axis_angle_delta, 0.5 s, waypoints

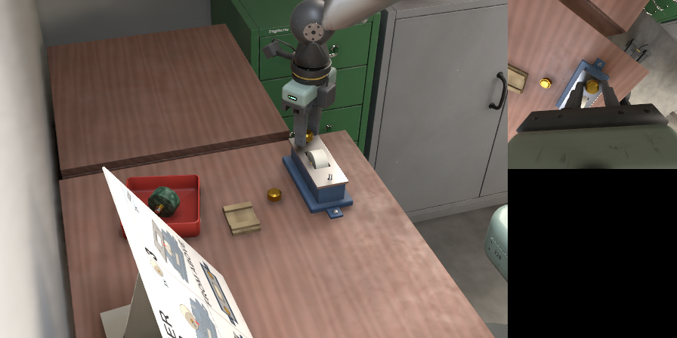R 432 -264 71, 0 0 -100, -78 -62 0, 35. Camera 807 679 774, -22 -76 -61, -96 28 0

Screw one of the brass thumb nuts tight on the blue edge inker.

position: 0.0 0.0 0.0; rotation: 0.85 0.36 -0.38 0.1; gripper: 0.0
